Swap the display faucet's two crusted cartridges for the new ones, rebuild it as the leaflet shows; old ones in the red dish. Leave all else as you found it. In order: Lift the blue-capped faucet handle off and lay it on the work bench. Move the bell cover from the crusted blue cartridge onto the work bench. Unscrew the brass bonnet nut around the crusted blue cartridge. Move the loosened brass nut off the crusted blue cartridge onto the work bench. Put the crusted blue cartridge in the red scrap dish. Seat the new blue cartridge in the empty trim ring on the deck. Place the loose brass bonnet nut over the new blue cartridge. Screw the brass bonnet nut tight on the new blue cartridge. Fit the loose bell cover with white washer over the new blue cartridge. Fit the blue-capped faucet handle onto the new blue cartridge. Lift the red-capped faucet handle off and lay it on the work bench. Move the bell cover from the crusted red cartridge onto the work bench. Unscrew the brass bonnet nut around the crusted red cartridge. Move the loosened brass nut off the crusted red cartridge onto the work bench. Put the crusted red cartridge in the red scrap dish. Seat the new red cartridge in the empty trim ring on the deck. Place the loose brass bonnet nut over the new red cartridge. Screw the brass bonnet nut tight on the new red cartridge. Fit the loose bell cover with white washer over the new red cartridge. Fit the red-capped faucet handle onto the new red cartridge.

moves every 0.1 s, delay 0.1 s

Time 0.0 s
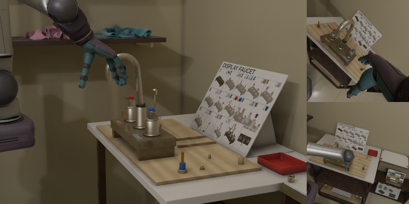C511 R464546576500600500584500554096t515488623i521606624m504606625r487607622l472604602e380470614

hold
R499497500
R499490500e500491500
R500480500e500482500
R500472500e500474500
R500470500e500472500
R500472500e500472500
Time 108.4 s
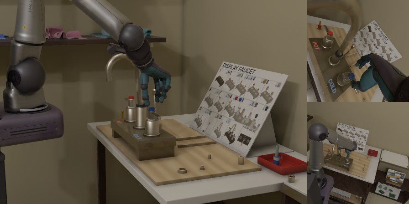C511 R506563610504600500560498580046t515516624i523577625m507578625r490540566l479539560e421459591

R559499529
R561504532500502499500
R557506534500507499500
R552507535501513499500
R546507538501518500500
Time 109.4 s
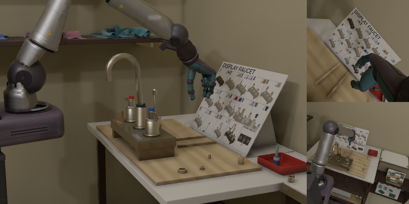C511 R542567640502600499584499555046t515516624i523577625m507578625r490540566l479539560e447468608

R481499551500524500500
R473498546501524500500
R463496539501524500500
R455494530501524500500
R449492519500524500500
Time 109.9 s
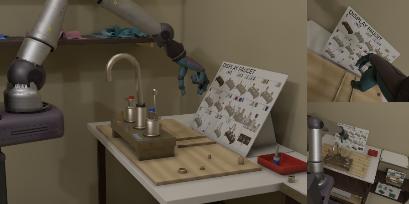C511 R531567660501600500598499520046t515516624i523577625m507578625r490540566l479539560e431469633

R445491509500523500500
R441490500500520501500
R438490493500515501500
R435491486500509501500
R433493482
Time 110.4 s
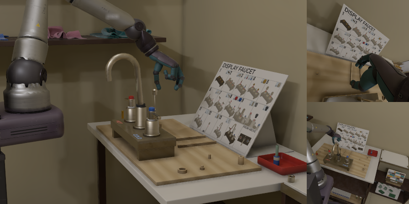C511 R510563662501600500600499495046t515516624i523577625m507578625r490540566l479539560e405467639

R434497480500502501500
R438502479
R452509483
R467514487
R483512492
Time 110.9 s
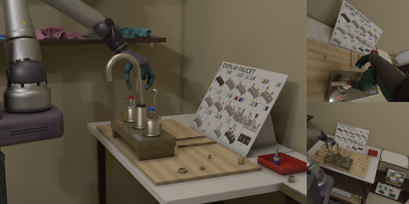C511 R485563655501600500600499492046t515516624i523577625m507578625r490540566l479539560e386465628

R493508496
hold
hold
hold
hold
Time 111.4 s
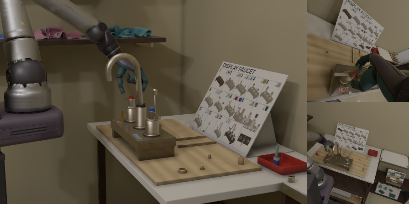C511 R482566654500600500600500492046t515516624i523577625m507578625r490540566l479539560e385465629

R500506499t500505500i500495500m500495500
R500512499
R500521499t500505500i500495500m500495500
R500525499t500504500i500495500m500495500
R500524498t500504500i500495500m500495500
R500519498t500504500i500495500m500495500
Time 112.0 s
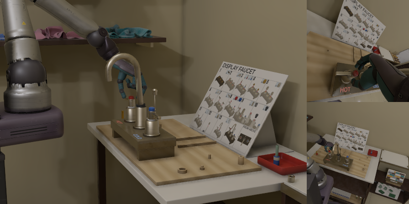C511 R482573654500600499600500492033t515522624i523570625m506570625r490540566l479539560e388467635

R500511498t500504500i500495500m500495500
Rt500504500i500495500m500495500
Rt500504500i500495500m500495500
Rt500504500i500495500m500499500
Rt500504500i500500499
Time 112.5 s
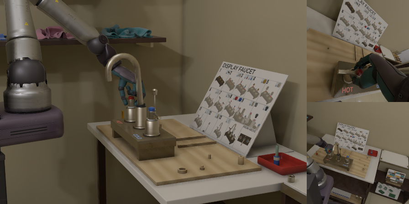C511 R482577654500600500600500492021t515527624i524563626m506564626r490540566l479539560e389468637

Rt500509498i499495498m500494498r500500499l500500499
Rt501517495i498491497m499490496r500500497l500500497
R500499499t502519494i498489497m499489496l501500497
R500494499t502519494i499489497m499488496r500500497
R500489499t502520493m500489495r500500497l501501498
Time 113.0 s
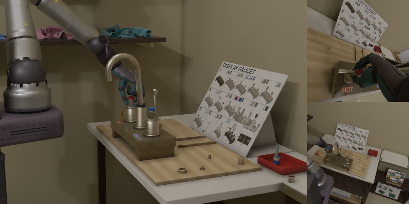C511 R482577654500600499600500492017t515530624i523562625m506562625r491540563l479539557e389468637

R500483499i498489496m500489495l500500498
R501481500t502521493r500500497l500500498
R505481506501500500500m500489495l500500498
R511485515t502523491i498489496m500488495r499501497l500501498
R521496529t502526490i498487496m500487494l500501498
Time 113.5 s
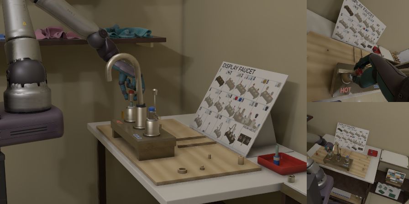C511 R484569656500600500600500492016t515530624i524561625m506562625r490540558l479540553e388466633

R529510540502500500500t502527489i498487495m500486494l500501498
R535522548503499500500r500501499
R536530550l500501499
R535535549503500500500
R533538548503500499500t503526490r500501499
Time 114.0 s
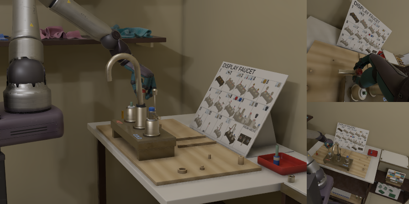C511 R496576673500600502600500493016t515530624i525560625m507562625r490542557l478541551e401475650

R532541546504500499500
R529541542
R522536531
R514529520
R507517509
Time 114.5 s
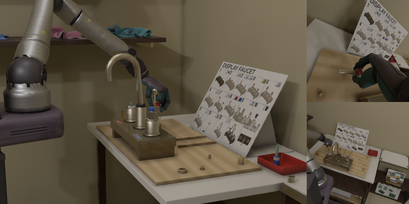C511 R508593691500600505600500493016t515530624i525560625m507562625r490542556l478542551e413489665

hold
R501501500501500500500
hold
hold
hold
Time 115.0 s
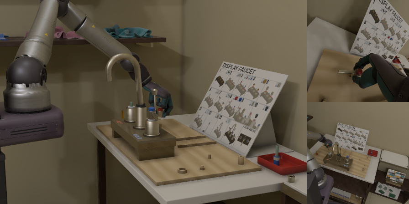C511 R509596692500600506600500493016t515530624i525560625m507562625r490542556l478542551e414491666

hold
hold
R499498498
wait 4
R500501498
R500503498
R500506498
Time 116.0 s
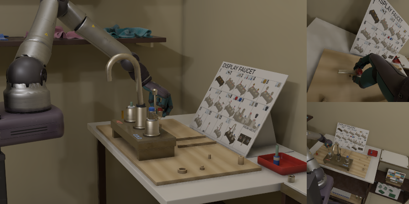C511 R509596692501600506600500493016t515530624i525560625m507562625r490542556l478542551e414491666

R500506499
R500506499
R500506499t504527490i497487495m499485493r500501500
R500506498
R500507498
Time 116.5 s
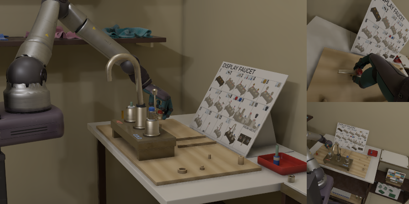C511 R509599692501600506600500493016t516530624i525560625m507562625r490543556l478542551e415492667

R500506499
R500506499
R500506499
R500506499
R500506499
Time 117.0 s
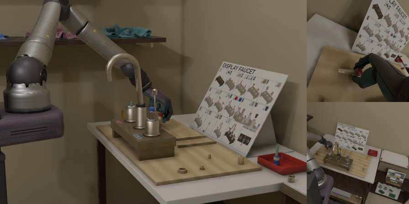C511 R509602692501600506600500493016t516530624i525560625m507562625r490543556l478542551e416494669

R500506499
R499506498
R499506498
R500506498
R500506499
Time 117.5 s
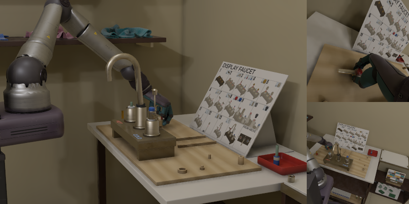C511 R509605692500600506600500493016t516530624i525560625m507562625r490543556l478542551e417496670

hold
hold
hold
hold
Rt501514496i498493498m499493497
Rt501500500i500499500m500499500
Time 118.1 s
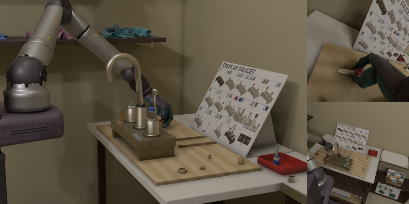C511 R509607692501600506600500493016t516530624i525561625m507562625r490543556l478542551e417497670

Rt500498500i500502500m500502500
Rt500497500i500504500m501504500
Rt499491500i500511500m500511500r500499502l500499501
Rt499478499i499524499m500523499r500500504l500500503
Rt499480500i499522500m499521500r500499504l500499504
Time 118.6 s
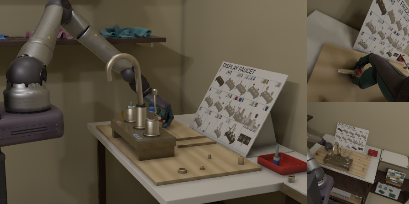C511 R509606692501600506600500493033t516522625i525569625m507571626r490542557l478541552e417497670

Rt499488500i499513500m499512500r500497504
Rr500497504l501498504
Rr500498503
Rr500500502l501499503
Rr500500502
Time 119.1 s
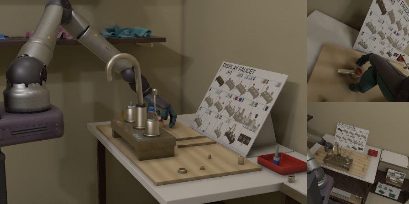C511 R509606692501600506600500493066t515506625i524587625m506587626r490539564l479539559e417497670

R500496498
R500490498r500501501l500500501
R500480499r500501501
R500471499
R496464495
R491461487
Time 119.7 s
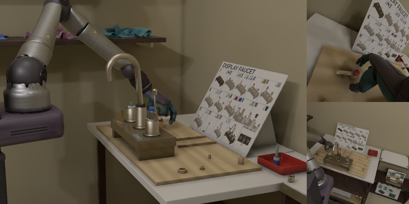C511 R509600692501600506600500493066t515506625i524587625m506587626r490540566l479539560e415492667

R484459476499500500500
R477458465498500500500
R471458458
R468460453498500501500
R466463451497500501500
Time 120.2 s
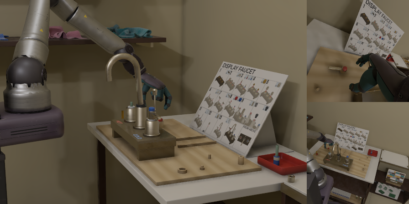C511 R501583681501600505600499493066t515506625i524587625m506587626r490540566l479539560e404477654

R466466449
R465471449497500500500
R465476449497500500500
R470486456
R478498468
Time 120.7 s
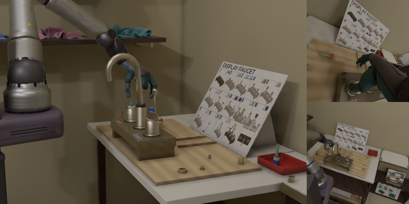C511 R487570660501600501600499493066t515506625i524587625m506587626r490540566l479539560e389467634

R488505481
R495506491
hold
hold
hold
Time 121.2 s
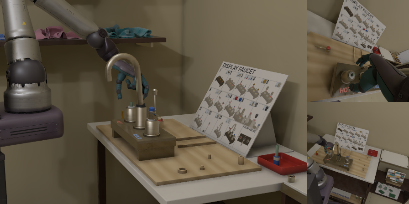C511 R482571654501600500600500493066t515506625i524587625m506587626r490540566l479539560e387466632

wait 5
R500510499t500504500i500495500m500495500
R500520499500500501500
R500531498t500504500i500495500m500495500
R500535498t500504500i500495500m500495500
R500531498t500504500i500495500m500495500
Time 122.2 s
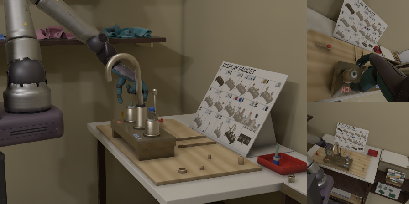C511 R482580654500600500600500493055t515511625i524581626m506581626r490540566l479539560e391468639

R500522499t500504500i500495500m500494500
R500512498t500504500i500495500m500494500
Rt500504500i500495500m500494500
Rt500504500i500495500m500494500
Rt500504500i500494500m500494500
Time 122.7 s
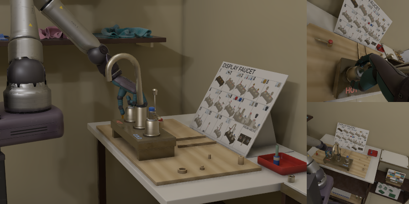C511 R482585654500600500600500493042t515516625i524574626m506573626r490540566l479539560e394471643

Rt500501500i500499500m500499499
Rt500507499i499497499m500496498r500500499l500500499
Rt501514497i499494498m500493497r500500497l500500497
R499498499t501518496i499491498m500491497l501500497
R500491499t501516497m500491497r500500497
R500481499t501517497i499490498m500490497r500500497l501501498
R500471499l500500498
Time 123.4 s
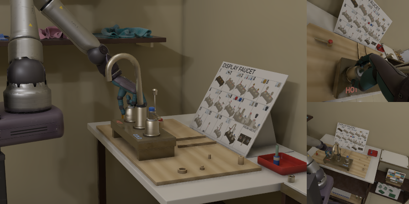C511 R482584654499600500600500493038t515519624i524572625m506572625r491540562l479539556e393470642

R499464499r500500497l500500498
R499460499l500500498
R500459500r499500497l500501498e488487467
R501465506
R502474514
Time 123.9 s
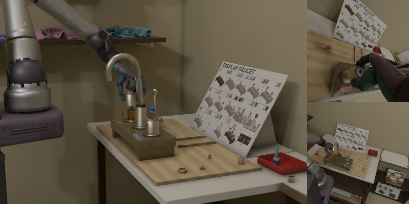C511 R482568655500600500600500493038t515518624i524572625m506571625r490540558l479540553e387465629

R503492529r500501499l500501498
R503509541
R503527548
R503538548r500501499
R503547544
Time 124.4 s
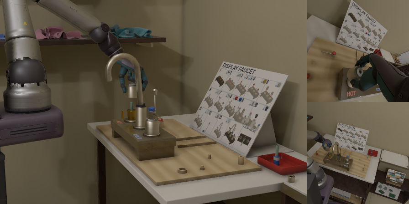C511 R483570669500600500600500493038t515518624i524572625m506571625r490541557l478541551e388471642

R503551539
R503555532r500502499l500501500
R502557526
R501552517
R500543509
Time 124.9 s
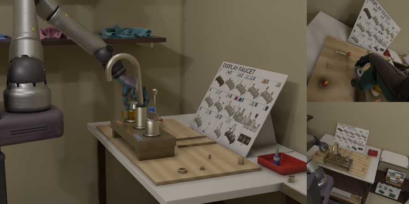C511 R485592684500600499600500493038t515518624i524572625m506571625r490543556l478542551e394486662

R500530503
R500520500
hold
R500504499
hold
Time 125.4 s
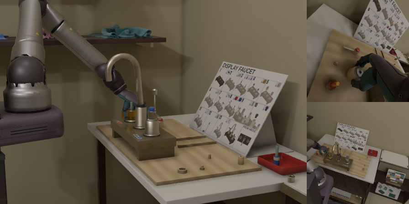C511 R485604686500600500600500493038t515518624i524572625m506571625r490543556l478542551e396491667

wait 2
Rt501513498i499493499m500493498
Rt500504500i500498500m500498500
Rt500499500i500501500m500501500
Rt500497500i500503500m500503500
Rt500496500i500505500m500505500
Rt500491500i500510500m500512500r500498504l500498503
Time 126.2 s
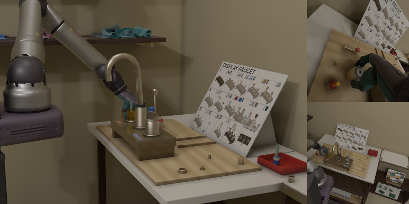C511 R485604686500600500600500493047t515514624i524576625m506576626r490543556l478542551e396491667

Rt500495500m500509500l500499503
Rr500498507l500499504
Rr500500504
Rr500500504l501498504
hold
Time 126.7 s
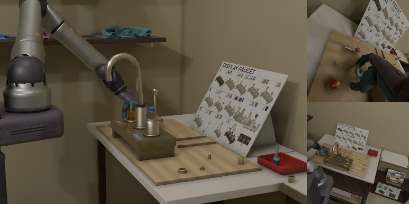C511 R485604686500600500600500493058t515510624i524583625m506583626r490541564l478539557e396491667

Rr500500502l501499503
hold
R499494499r500499501
R499487499r500499501l500500501
R500476499
R500467497
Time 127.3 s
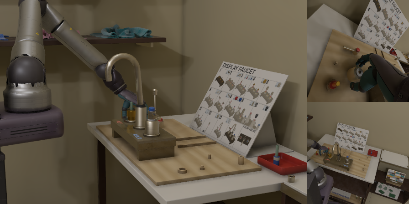C511 R485602686500600500600500493058t515510624i524583625m506583626r490540566l479539559e395489665

R500456492
R499449485
R498447473
R497449463
R496454453
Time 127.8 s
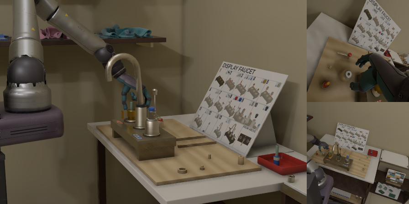C511 R485583681500600500600500493058t515510624i524583625m506583626r490540566l479539560e391477651

R496461447
R496471443
R496482444
R496495456
R497504471
